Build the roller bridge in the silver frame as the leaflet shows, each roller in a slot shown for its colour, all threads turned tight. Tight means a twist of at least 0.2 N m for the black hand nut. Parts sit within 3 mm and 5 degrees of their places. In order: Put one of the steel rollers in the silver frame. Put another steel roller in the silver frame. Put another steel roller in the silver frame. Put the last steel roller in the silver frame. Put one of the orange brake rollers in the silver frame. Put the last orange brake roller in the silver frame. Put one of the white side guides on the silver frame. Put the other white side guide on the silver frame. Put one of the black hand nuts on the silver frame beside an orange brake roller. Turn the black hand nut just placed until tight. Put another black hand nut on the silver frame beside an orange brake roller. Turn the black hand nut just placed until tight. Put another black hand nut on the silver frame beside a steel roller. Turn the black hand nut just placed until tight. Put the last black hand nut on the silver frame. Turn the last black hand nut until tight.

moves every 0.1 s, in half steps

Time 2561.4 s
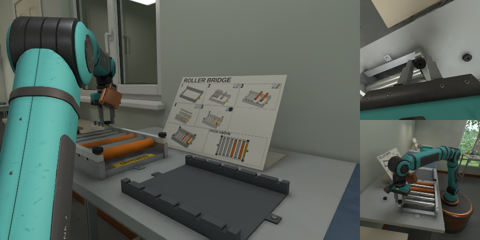C510 R422546493500600500574500567033

R501496496500372500500
R501496496500368500500
R501498496500366500500
R501496498502366501500
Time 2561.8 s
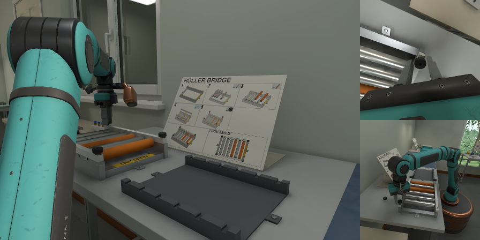C510 R422546492500600500504500600033

R501496498502366501500
R501496498502366501500
R501496496501366498500
R501498498501366498500
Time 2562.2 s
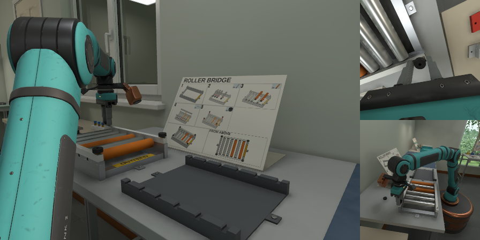C510 R422546492500600500431500572033

R501496496502366501500
R502496499502366501500
R503496497502366501500
R501496498500366500500
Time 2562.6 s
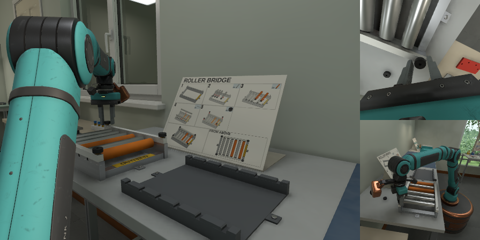C510 R422546492500600500400500500033

R501498498500366500500
R501496498500366500500
R501498496500366500500
R501496496500366500500
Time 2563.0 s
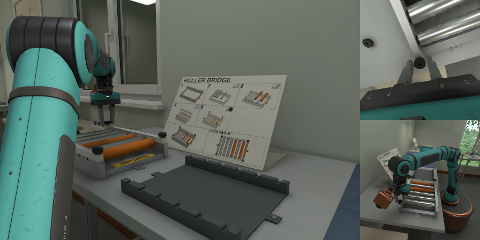C510 R422546492501600500431501428033

R501496498500366500500
R502496499499366502500
R502496499499366502500
R502498499500366500500
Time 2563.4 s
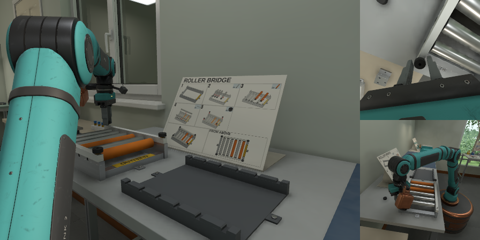C510 R422546492500600500504500400033

R501498498500366500500
R499496498500366500500
R501496498498366499500
R501496498498366499500
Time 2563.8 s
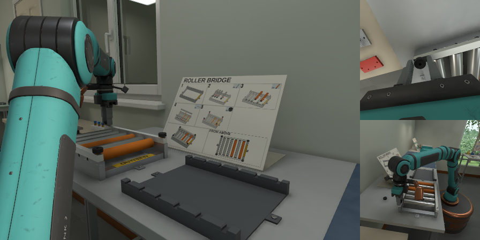C510 R422546493500600500575500434033

R501498496501366498500
R501496496500386500500
R501496496500428500500
R501496498500468500467
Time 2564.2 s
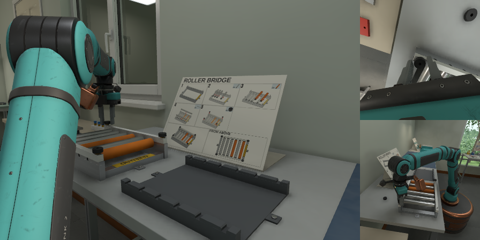C510 R422546492500600500599500489032

hold
hold
hold
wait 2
R501496498500546500500
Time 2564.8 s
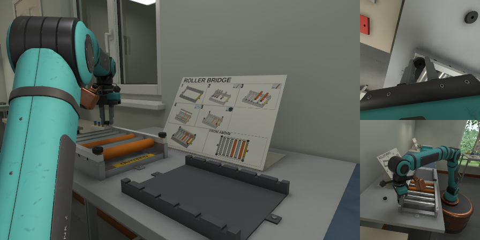C510 R422546492500600500599500490024

R501496498500590500500
R501496498500626500500
R501496498500632500500
R501498498500634500500
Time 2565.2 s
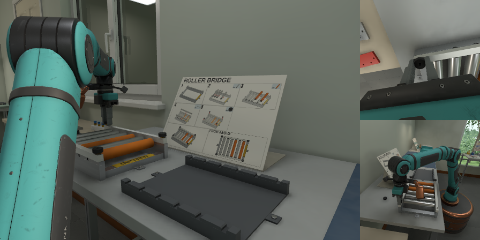C510 R422546492500600500569500427024

R501498496500634500500
R501498496500634500500
R501498496500634500500
R501498496502634501500
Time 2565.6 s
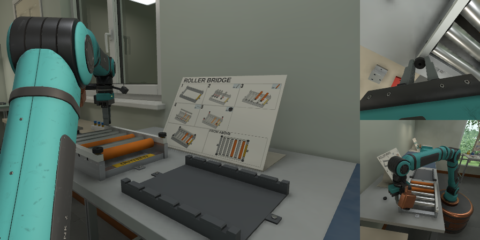C510 R422546493500600500495500400024

R501498496502634501500
R501498496502634501500
R501498496500634500500
R501498496500634500500
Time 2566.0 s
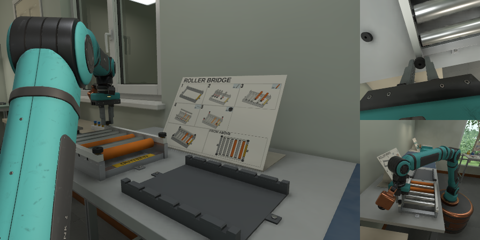C510 R422546493500600500425500434024

R501498496500634500500
R501498496502634501500
R501498496500636500500
R501498496500636500500
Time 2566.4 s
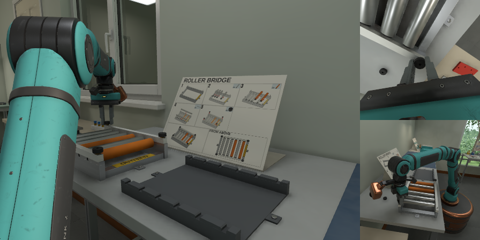C510 R422546493500600500400500509024

R501498496500634500500
R501498496500634500500
R501498496500634500500
R501498496500634500500
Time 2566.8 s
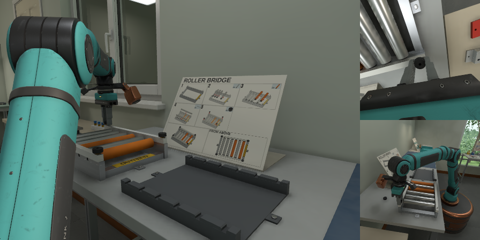C510 R422546493500600500438500578024

R501498496500634500500
R501498496500634500500
R501498496500634500500
R501498496500634500500
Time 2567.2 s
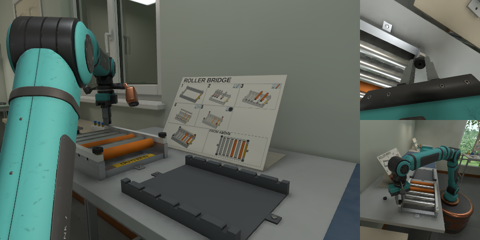C510 R422546493500600500514500599024

R501498498500634500500
R501498498500634500500
R501498498500634500500
R501498498502614501500
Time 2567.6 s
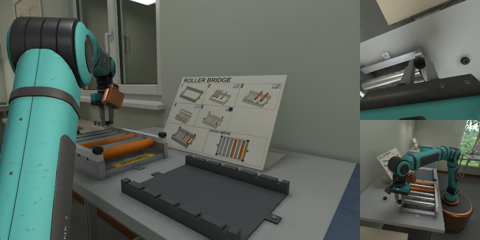C510 R422546492500600500581500559024

R501498498502572501500
R501498498502532501500
hold
hold
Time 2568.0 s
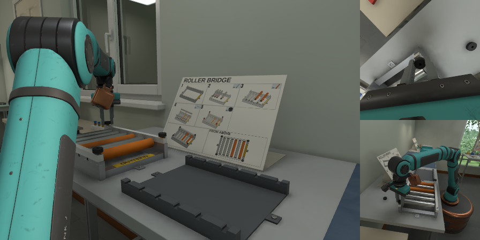C510 R422546492500600500592500540024

hold
R501498498500500500510
R501498498500500500509
hold
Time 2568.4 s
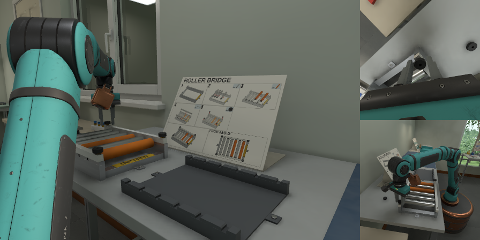C510 R422546493501600500592499540033

hold
R501494496502480501500
R501496496500438500500
R501496496500396500500
R501498498500372500500
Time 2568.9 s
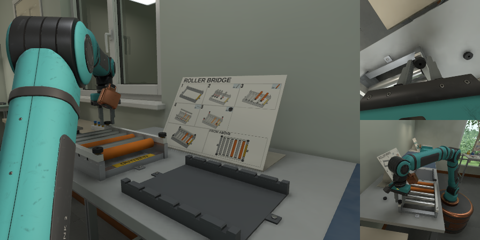C510 R422546492500600500576500565033

R501496498500366500500
R501496498500366500500
R501496498500366500500
R501498496500366500500
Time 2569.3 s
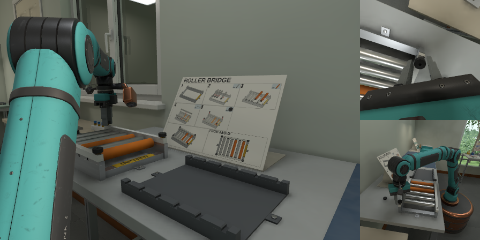C510 R422546493500600500507500600033

R501496496500366500500
R501496496502366501500
R501496498502366501500
R501496498502366501500
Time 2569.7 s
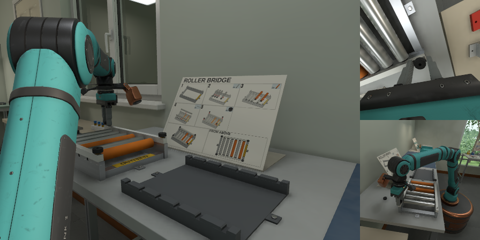C510 R422546492500600500432500574033

R501496498500366500500
R501496496500366500500
R501498496500366500500
R503496497502366501500
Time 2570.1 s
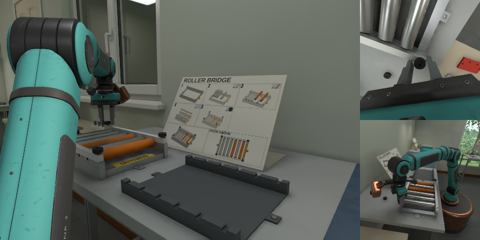C510 R422546492500600500400500502033

R502496499502366501500
R502496499502366501500
R501498498500366500500
R501498498500366500500
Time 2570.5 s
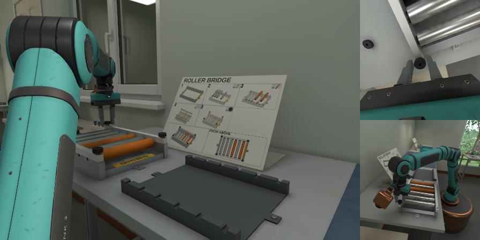C510 R422546492501600501429501429033

R501496498500366500500
R501496498500366500500
R501496496498366499500
R501496498498366499500
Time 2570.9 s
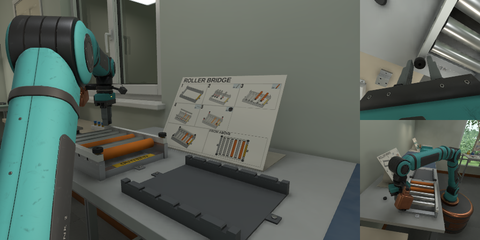C510 R422546492500600501502501400033

R501496498498366499500
R501496498500366500500
R501498496500366500500
R501498496500366500500
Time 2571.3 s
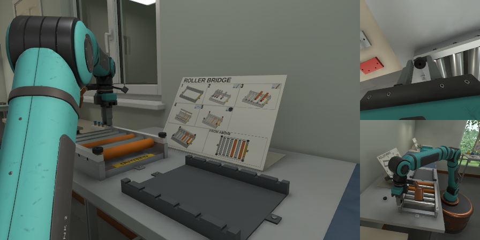C510 R422546492500600501574500432033

R501498498498368499500
R501496498498402499500
R501496498500446500467
hold
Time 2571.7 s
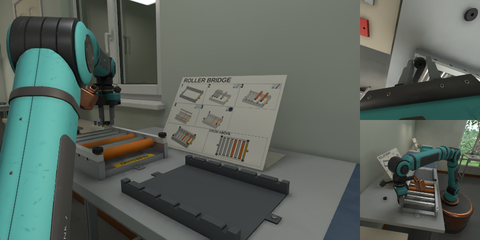C510 R422546492500600500599500488025

hold
hold
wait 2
R501496498500544500500
R501496498500590500500
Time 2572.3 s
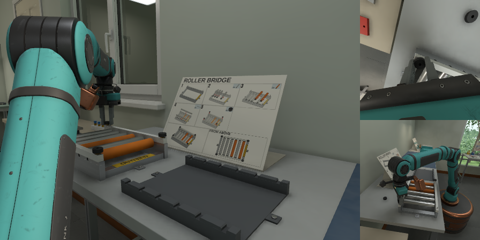C510 R422546492500600500599500485024

R501496498500624500500
R501496498500632500500
R501496498500634500500
R501496496500634500500
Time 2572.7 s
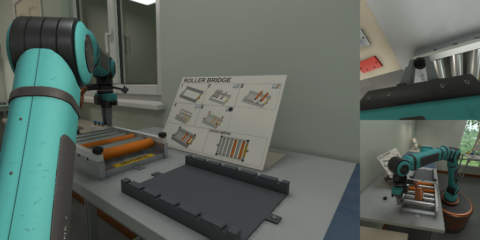C510 R422546493500600500561500421024

R501496496500634500500
R501496496502634501500
R501496496502634501500
R501496496502634501500
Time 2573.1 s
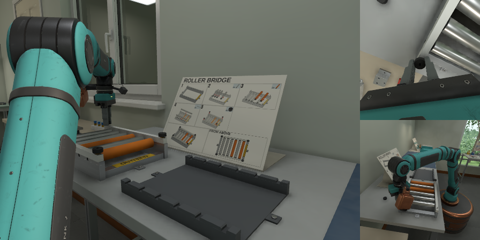C510 R422546493500600500485500401024

R501496496502634501500
R501496496502634501500
R501496496502634501500
R501496496502634501500
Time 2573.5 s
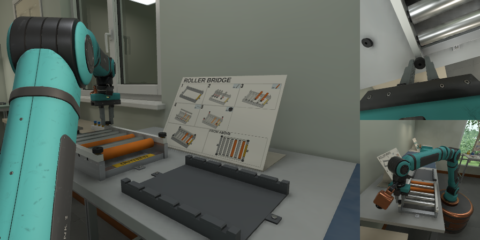C510 R422546493500600500418500442024

R501496496500634500500
R501496496500634500500
R501496496500634500500
R501496496500634500500
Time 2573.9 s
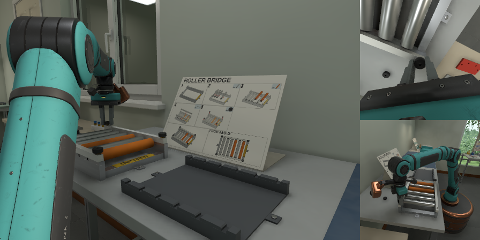C510 R422546493500600500402500519024

R501496496500634500500
R501496496500634500500
R501496496500634500500
R501496496500636500500
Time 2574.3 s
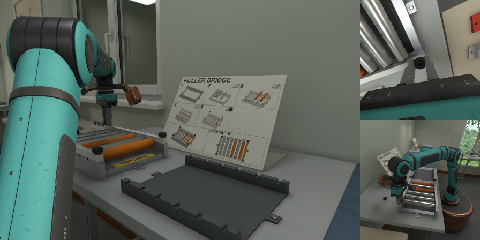C510 R422546493500600500446500584024

R501496496500636500500
R501496496500634500500
R501496498500634500500
R501496498500634500500
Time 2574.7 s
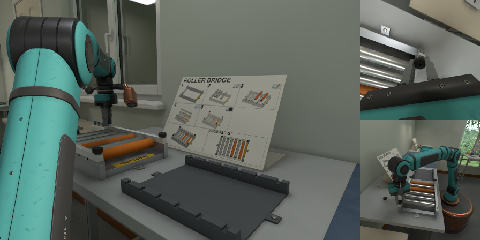C510 R422546493500600500524500597024

R501496498500634500500
R501496498500634500500
R501496498502614501500
R501496498502572501500
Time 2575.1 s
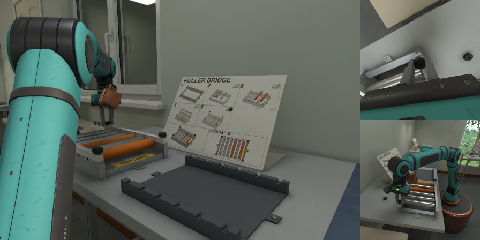C510 R422546492500600500585500552024

hold
hold
hold
hold
R501496498500500500510
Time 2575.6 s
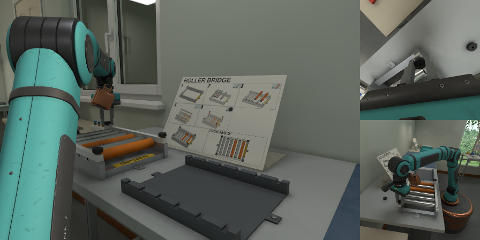C510 R422546492500600500592500540024

R501496498500500500509
hold
R501498496
R501498496500480500500
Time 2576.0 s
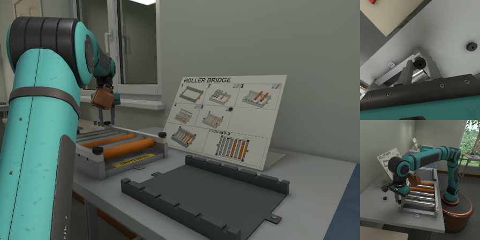C510 R422546492500600500591500540033

R501496496500438500500
R501496498500398500500
R501496498500374500500
R501498498500366500500
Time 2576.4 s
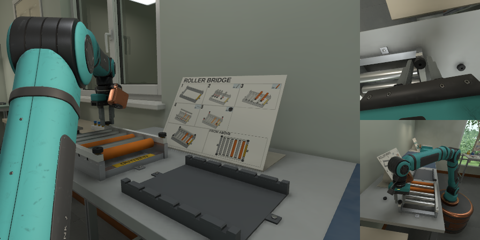C510 R422546493500600500554500584033

R501498496500366500500
R501496496500366500500
R501496496502366501500
R501496498502366501500
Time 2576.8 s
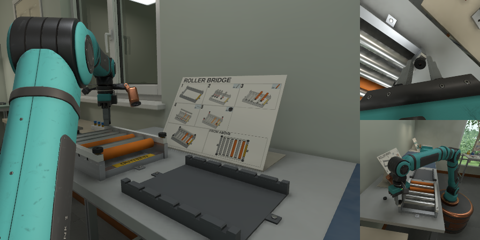C510 R422546492500600500477500597033

R501496498502366501500
R501496498500366500500
R501496498500366500500
R501498496500366500500
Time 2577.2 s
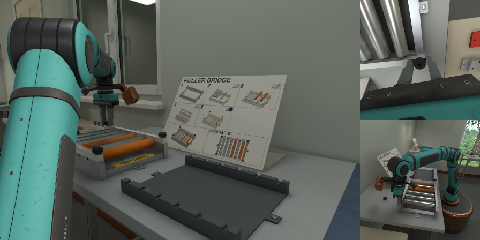C510 R422546493500600499414500550033

R501496496502366501500
R501496496502366501500
R502496499502366501500
R502498499500366500500
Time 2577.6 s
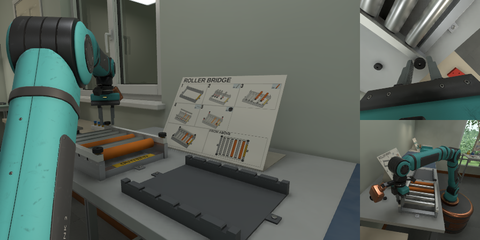C510 R422546492500600500404500473033

R502498499500366500500
R501496498500366500500
R501496496500366500500
R501496496500366500500
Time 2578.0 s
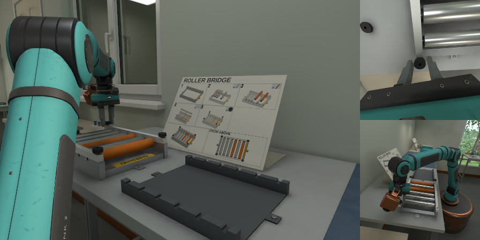C510 R422546492501600500453501412033

R501496498500366500500
R501496498499366502500
R501496498499366502500
R502498499498366499500
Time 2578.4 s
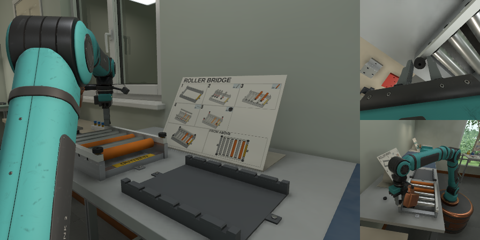C510 R422546492500600501531501405033

R501498498500366500500
R501498498500366500500
R501496498500366500500
R501496496501370498500
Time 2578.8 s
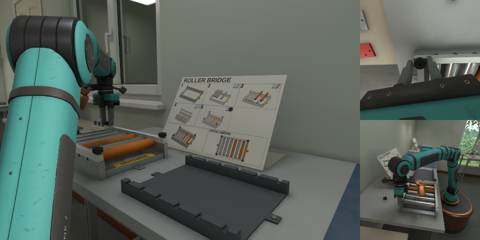C510 R422546493500600501590501457033

R501496498501402498500
R501496498498446499467
R501496498498482499500
hold
